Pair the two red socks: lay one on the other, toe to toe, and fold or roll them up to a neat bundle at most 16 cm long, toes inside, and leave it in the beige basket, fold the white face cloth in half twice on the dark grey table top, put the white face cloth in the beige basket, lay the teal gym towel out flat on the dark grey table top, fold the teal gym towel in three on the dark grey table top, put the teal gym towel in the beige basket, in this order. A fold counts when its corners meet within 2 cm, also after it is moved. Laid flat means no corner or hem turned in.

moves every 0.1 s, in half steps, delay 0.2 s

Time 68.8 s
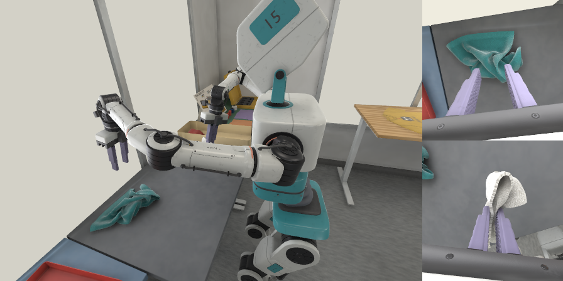C528 R494619463477596486583527549011e544548536 L404608414481598507536500593044e470560359

R513498626502534499500e594536536
R513498626502534499500e587534526
R511498627502534499500
R511498627502534499500
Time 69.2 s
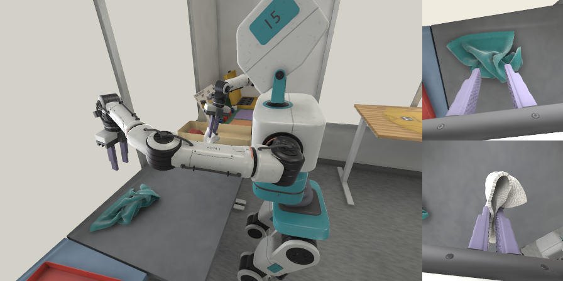C528 R497618490474596492592527528011e566556546 L404607414481598507536500593044e470560359

R511498627501534497500
R510498625502534499500
R510498625502534499500
R510498625502534499500
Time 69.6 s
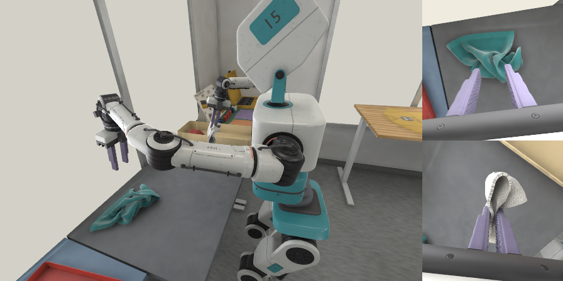C528 R499617517474596498596526504010e583564550 L404608414481598507536500593044e470560359

R510504619500532500500
R509512610501528502500
R508522598503524501500
R507530585503520503500
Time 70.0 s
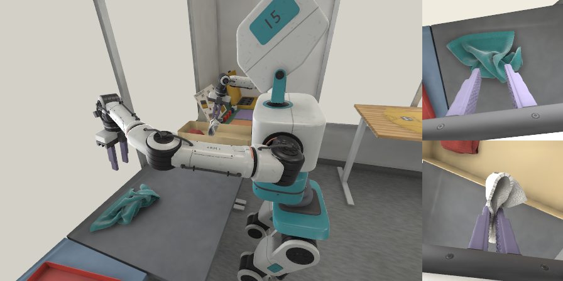C528 R502618543474596504595526482010e591569549 L404608414481598507536500593044e470560359

R506534575503516503500
R507536568501512504500
R505532558501510504500
R504526548501510504500
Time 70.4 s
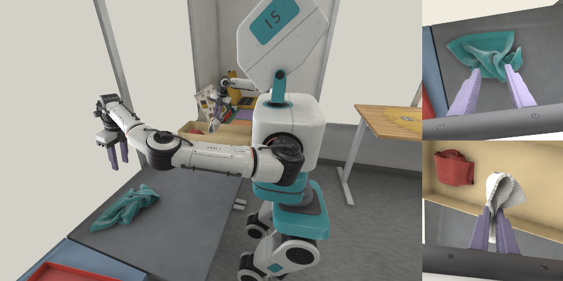C528 R503624561473596509591528470010e595572549 L404608414481598507536500593044e470560359

R502514527
hold
hold
R500500500500502500500
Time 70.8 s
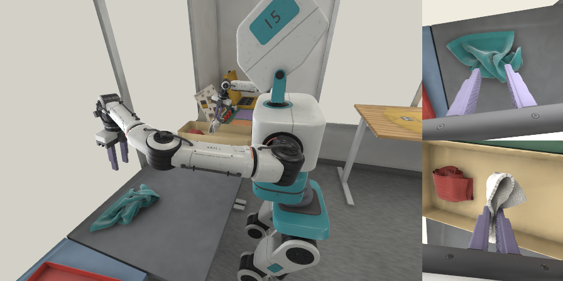C528 R504629570472595510589530466010e597573549 L404608414481598507536500593044e470560359

hold
R500500500500502500500
hold
hold
hold
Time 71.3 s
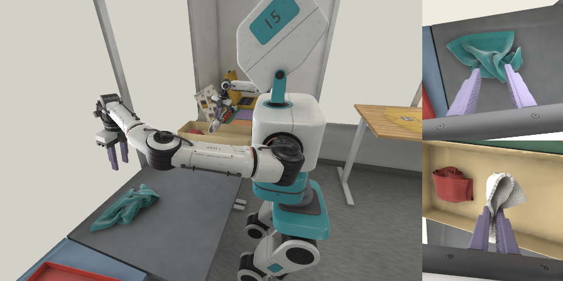C528 R504629570472595511589530466010e596573549 L404608414481598507536500593044e470560359

R500522500502502506500
R502548499504502509500
R511560496504500509500
R519560493503500507500
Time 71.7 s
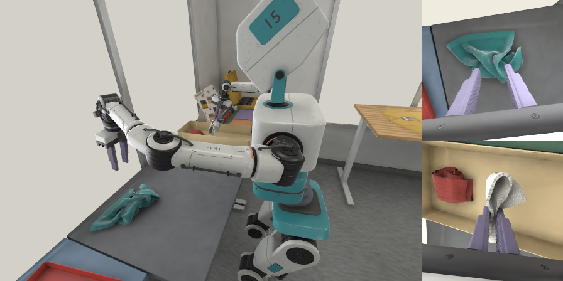C528 R504632570470595512588532466010e597573549 L404608414481598507536500593044e470560359

R532556488500500506500e544524487 Le500498500
R543550483
R546544480 L500498500
R548544481
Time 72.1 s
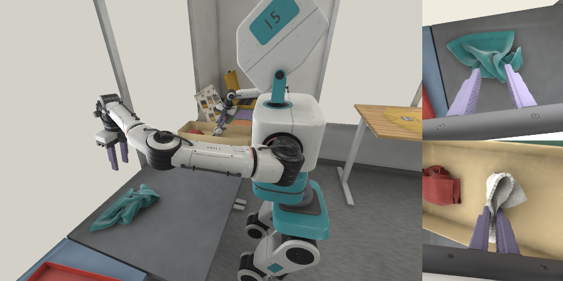C528 R510645568466593513587537467010e605577546 L404608414481598507536500593044e470560359

R547542482
R543538483
R541536484
R539534485e529514480
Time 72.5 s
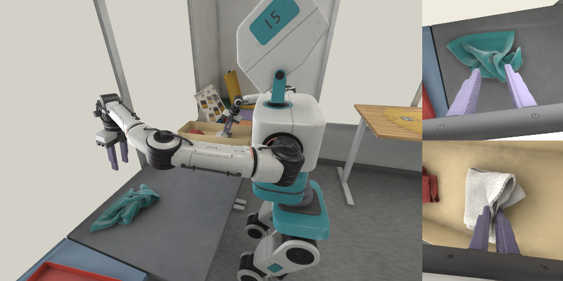C528 R520655563466593513587537467010e615581542 L404607414481598507536500593044e470559359

R535530486501502497500e526510483
R530524488500500494515e513508490
R527518492496500489500
R525510492493500483540
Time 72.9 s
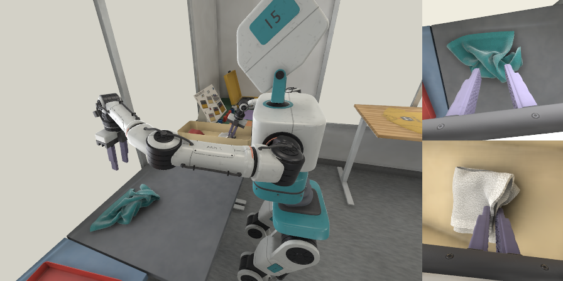C528 R527661560466593514587536467010e622583538 L404607414481598507536500593044e470559359

R527508492490500480540
R526504490490502480540
R517480493495502487523
R511454496497500493500
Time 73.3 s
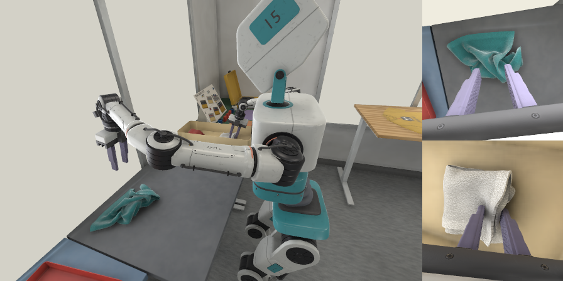C528 R533662558477597509591524466050e621582539 L404608414481598507536500593044e470559359

R509430496
R506414498499500498500
R504408499499500498500e498504501
R502412499e487506505
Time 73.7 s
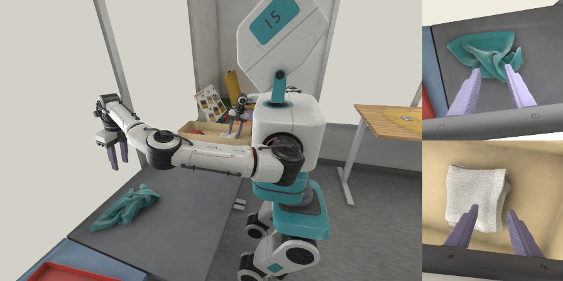C528 R535648558480598508591521465052e622582538 L404607414481598507536500593044e470559359

R500430500499500498500
R500450500
R500474500
hold
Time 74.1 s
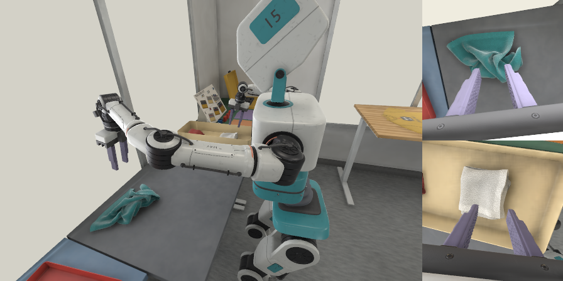C528 R535633558481598507592520465052e621583539 L404607414481598507536500593044e470559359

hold
hold
hold
R499524503500500500503
R498548505500500500505
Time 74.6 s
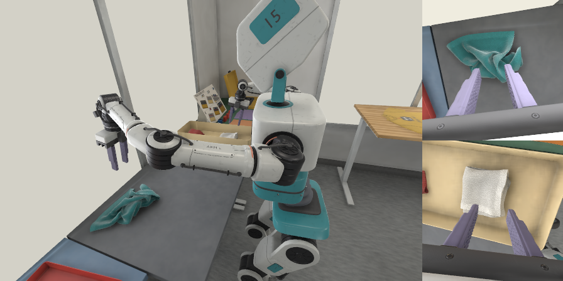C528 R535631558481598507592520465052e620582539 L404608414481598507536500593044e470559359

R497564508
R494572507500500500509e500502500
R495574509e496504501
R495572509
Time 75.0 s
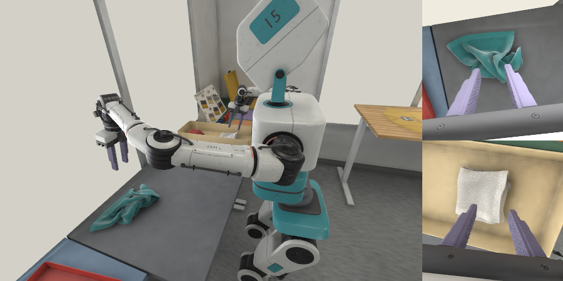C528 R535642559482598507592520465061e620582539 L404607414481598507536500593044e470559359

R496566506
R499556503
R501544502
R500532500
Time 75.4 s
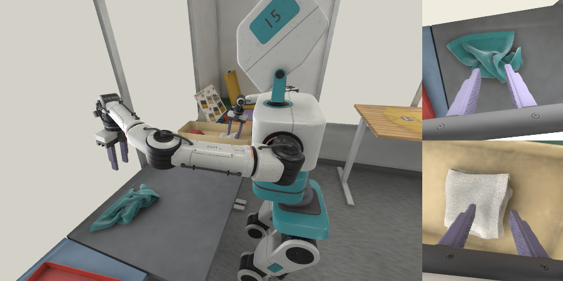C528 R534658560482598507592519465061e619581540 L404607414481598507536500593044e470559359

R500518500
R500506500500502500500
hold
hold
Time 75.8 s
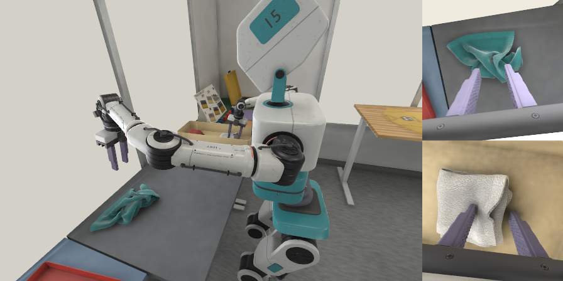C528 R534663560481598507592520465061e618581541 L404607414481598507536500593044e470559359

R494500502501500504485
R489500504504500509470
R487500505504500511500
R483502507504500511460
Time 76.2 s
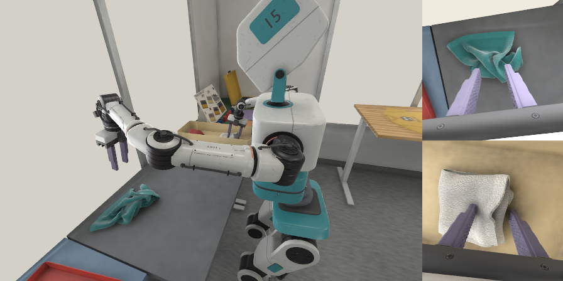C528 R533663561479597508591522465061e618581541 L404608414481598507536500593044e470559359

R483504507504500511460
R489500504504500511490
R493500503504500511490e515512490
R489500504504500511490
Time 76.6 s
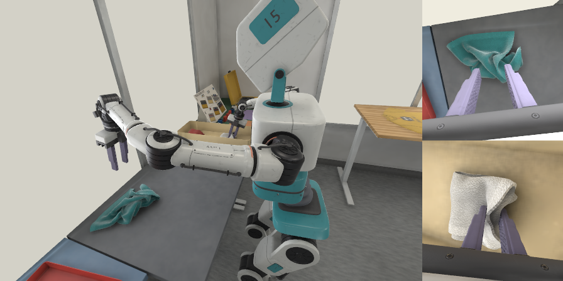C528 R529663562471595512589531466022e620581539 L404608414481598507536500593044e470559359

R491500504502500506490
R494498502
R493486503500500500490
R493474503500500500491
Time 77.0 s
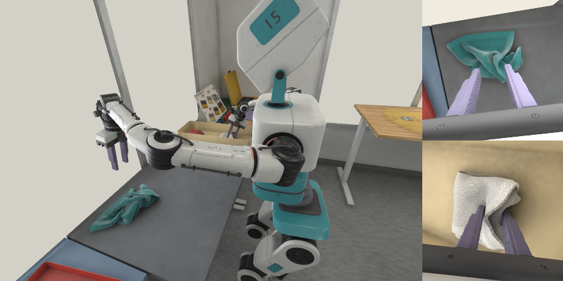C528 R528663562466593514587537466026e623583538 L404607414481598507536500593044e470559359

R491468504500500500492
R489466504500500500492
R489468504
R491472504500500500492
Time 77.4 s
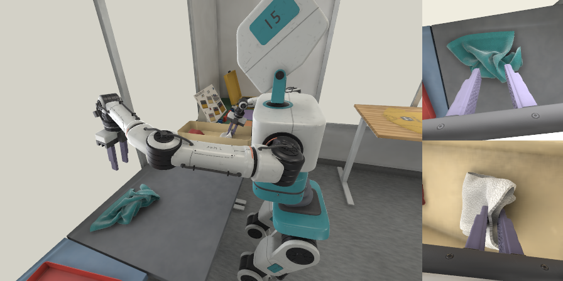C528 R526657563466593514587537466015e622583538 L404607414481598507536500593044e470559359

R494484502500500500492
R500494500500500500493
hold
R500500500
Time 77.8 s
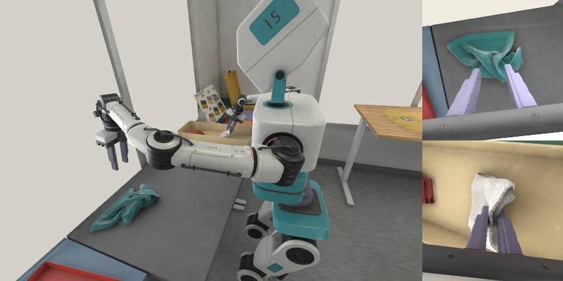C528 R524653564466593514587537466015e621582539 L404607414481598507536500593044e470559359

hold
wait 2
R502516499
R504530499
R503534497
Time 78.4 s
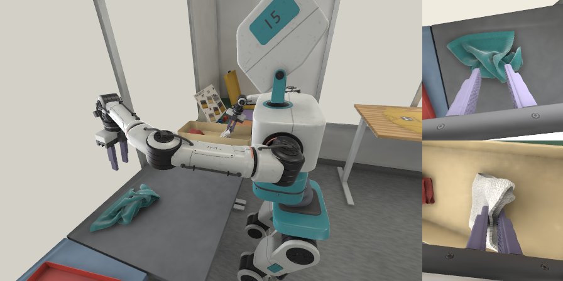C528 R524653564466593514587537466015e621582539 L404607414481598507536500593044e470559359

R499532498e496506501
R496528500
R495524498500500500540
R507516495496500491540
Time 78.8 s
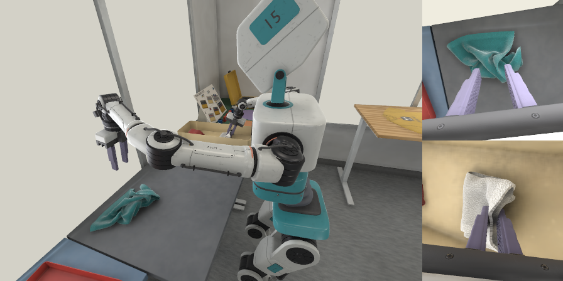C528 R525660563466593514587537466015e620582539 L404607414481598507536500593044e470559359

R519510495493500483540
R523504493492500480540
R522502491492500480531
R513500495495500487500
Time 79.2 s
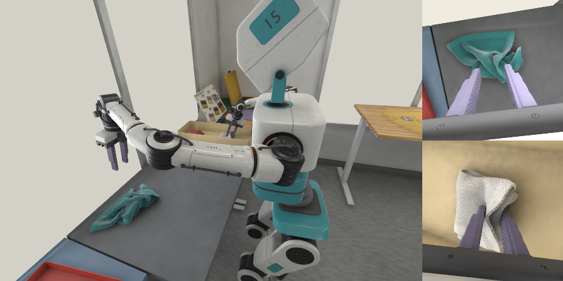C528 R526662562472595511589530466038e618581541 L404608414481598507536500593044e470559359

R506496498
R507482497499500498500
R511462496499500498500
R511442496499500498500
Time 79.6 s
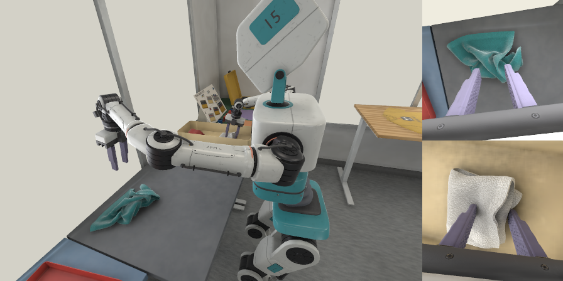C528 R529662561480598508591522465058e615580542 L404608414481598507536500593044e470559359

R509434496499500496500
R506444498
R502460499e504506499
R500478500e502506499
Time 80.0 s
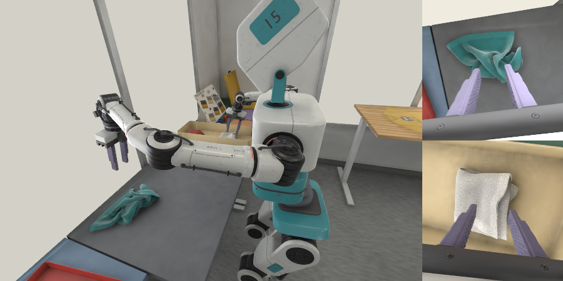C528 R531649560481598508591520465058e618581541 L404607414481598507536500593044e470559359

Re500504500
R500500500500500500500
hold
hold
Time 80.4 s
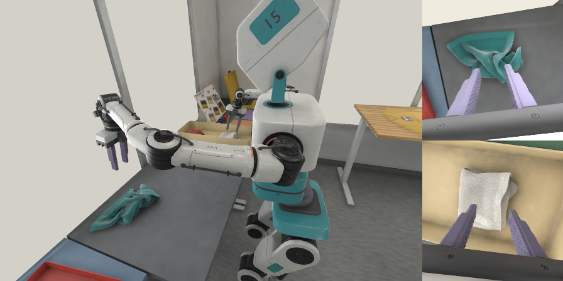C528 R531645560482598507591520465058e618582541 L404607414481598507536500593044e470559359

hold
R502504499499482498503
R506506498499462496507
R507508497499448496500
R507510497500440496512
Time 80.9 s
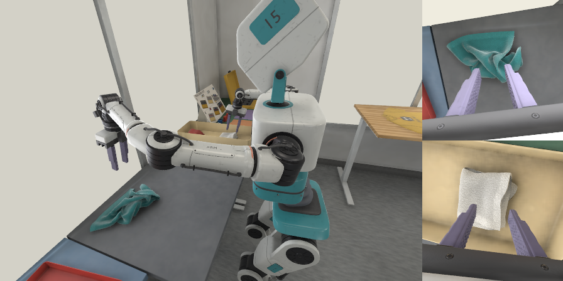C528 R532646560482598505594519473058e618582541 L404607414481598507536500593044e470559359

R507512497500438494500
R509510496502436493504
R509510496502436495500e487504505
R510510498502436495504
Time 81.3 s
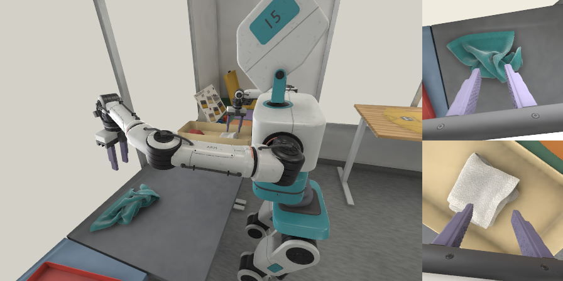C528 R533648560485599498598516511070e616580542 L404607414481598507536500593044e470559359

R510510498502438495500
R507514497503440497500
R506524498503454497500
R504534499501470497500
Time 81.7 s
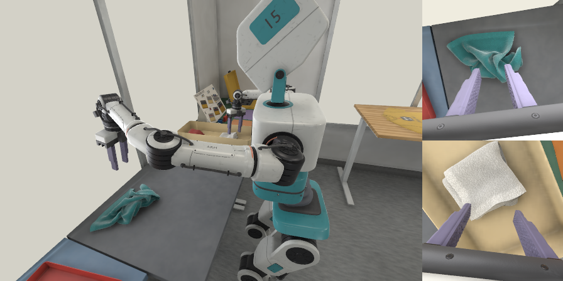C528 R536650559491599494582511556078e614580543 L404607414481598507536500593044e470559359

R502538499502486499500
R500538500500496500503
R500536500500500500500
R500532500
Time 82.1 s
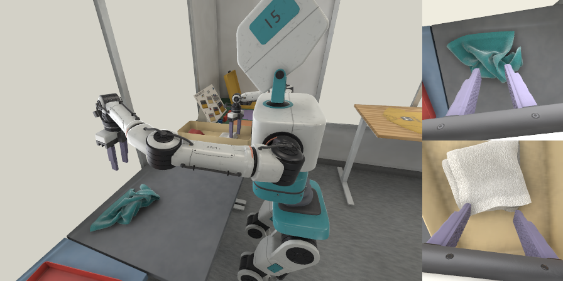C528 R536658559494600493566509575078e612579544 L404608414481598507536500593044e470559359

R502520499
R502510499500500500497
hold
hold
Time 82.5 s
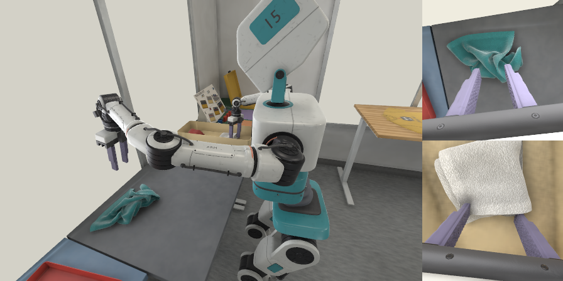C528 R536662559494600493566509575081e611578544 L404607414481598507536500593044e470559359

R503506501501500497496
R503506501501500497510
R502506499501500497503
hold
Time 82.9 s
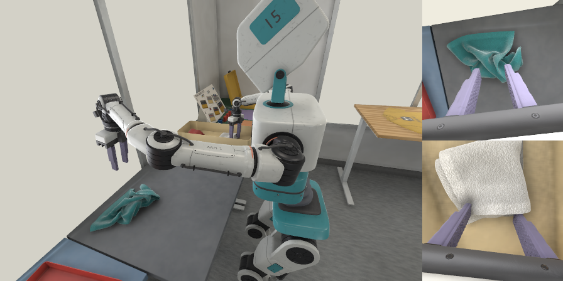C528 R536663559493600493565510575077e611578544 L404607414481598507536500593044e470559359

hold
hold
hold
hold
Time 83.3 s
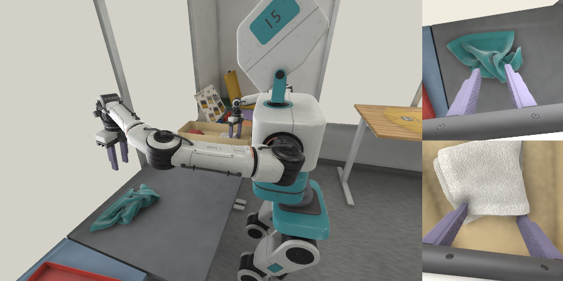C528 R536663559493600493565510575089e611578544 L404607414481598507536500593044e470559359

hold
R503504503500502500510
R503506503498500501517
R503506507500494500500
R506506510501490497525
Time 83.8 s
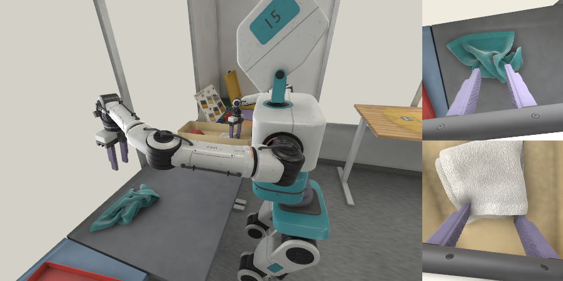C528 R536663558492599492565511575080e612578544 L404607414481598507536500593044e470559359

R507504512501488497500
R506502509501486497514
R506502509503486497500
R506502509503486497500
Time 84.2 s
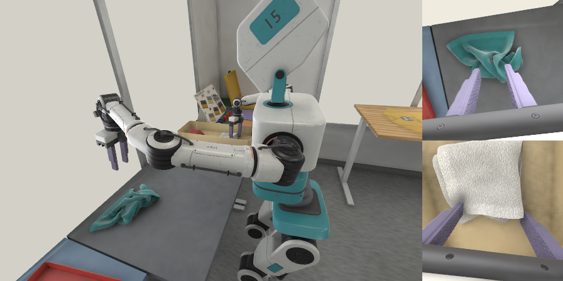C528 R537663560493599491559511580112e611578544 L404607414481598507536500593044e470559359

hold
R503498503
R503476501
R504450500e512512493
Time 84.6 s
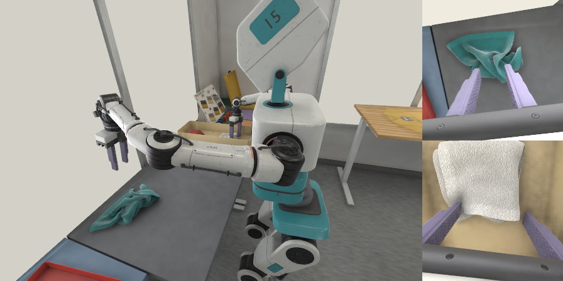C528 R537663562494599492553510584113e611578544 L404607414481598507536500593044e470559359

R504432499
R502424499
R501432497
R502448499
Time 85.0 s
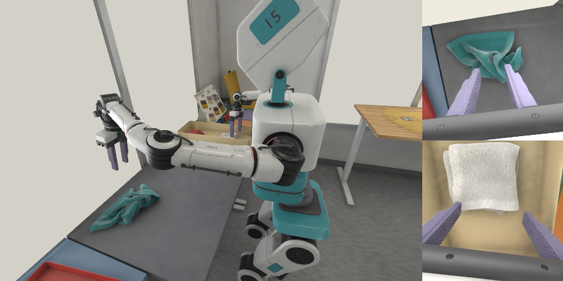C528 R538652562495600492553509584112e613580543 L404607414481598507536500593044e470559359

R502472499
hold
R500500500500498500500
hold
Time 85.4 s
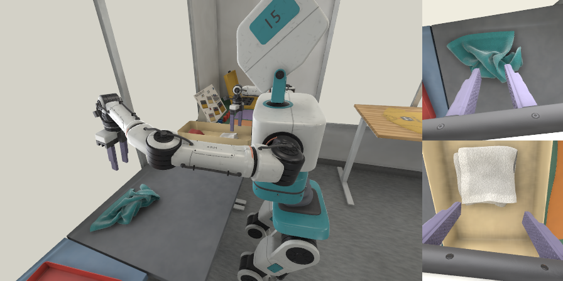C528 R539642561495600492553509584112e613580543 L404607414481598507536500593044e470559359

hold
R502496499508480503497
R503492497516458507494
R505490496521442509500
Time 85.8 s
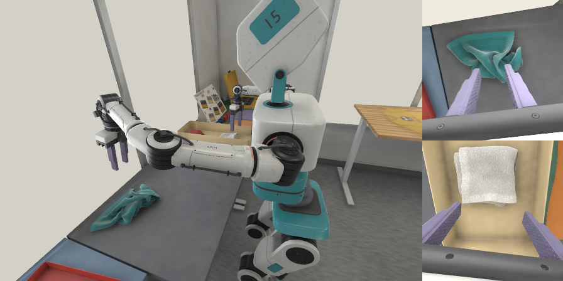C528 R539642561495600493551509586112e613580543 L404607414481598507536500593044e470559359

R507490495522434513491e538524477
R509490494522430517500
R507490495520430518496
R507492495520430514500
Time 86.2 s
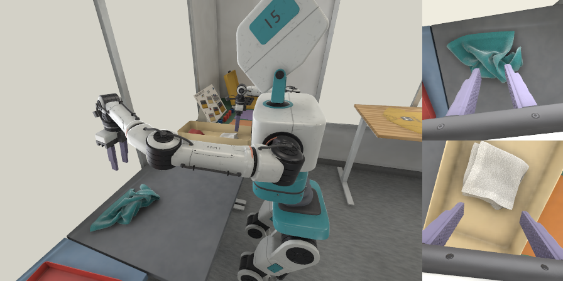C528 R540640560487599505508496600103e620582540 L404608414481598507536500593044e470559359

R507494495523430510496e539518468
R509498494527432509500e537522464
R507500495531434507496e537520462
R507500495535436508500e540520454
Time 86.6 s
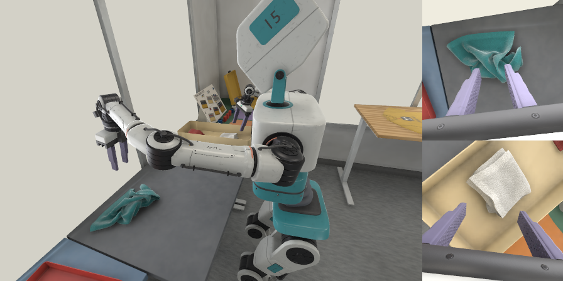C528 R541638559472596511458478588095e630587532 L404608414481598507536500593044e470560359

R507502495536436510496e544520446
R507504495538434509500e542520443
R509508496539434506495e539518442
R509510494543434505500e536518439
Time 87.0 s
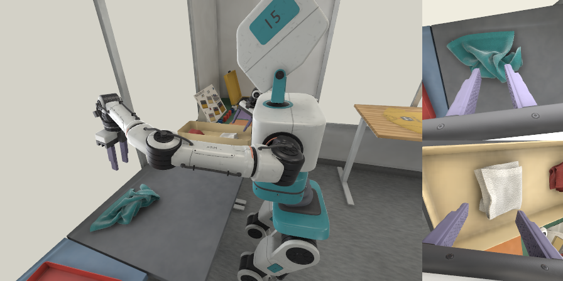C528 R543639558457588519423453543087e641593519 L404608414481598507536500593044e470559359

R507510495546436503496e534508439
R506512493551438504500e538472442
R507514495552442506500e539436451
R507512495543452507500e529428465
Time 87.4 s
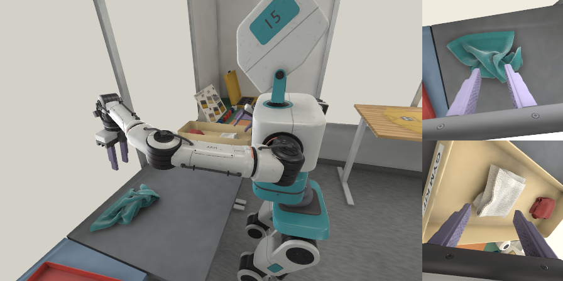C528 R544640557445580524417445492078e647595509 L404607414481598507536500593044e470559359

R506506498533464507500e517442478
R503502501517482504500
R501500502505494502497
R500500500501498502497
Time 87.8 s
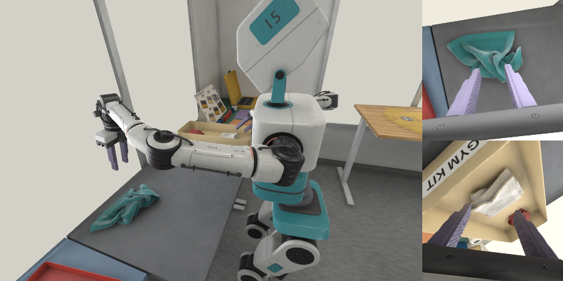C528 R546643557434570526428450451078e653582500 L404607414481598507536500593044e470559359

R500500500500500500497
R500500500500500500497
hold
hold
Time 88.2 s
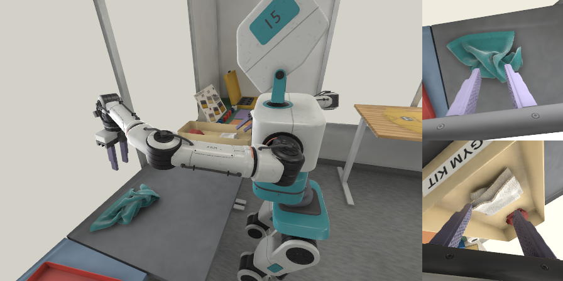C528 R546643557433569526429450450075e654581500 L404607414481598507536500593044e470559359

hold
R481496507486514486500
R464492518474528472496
R451490528466538462500
R446488532461544460496
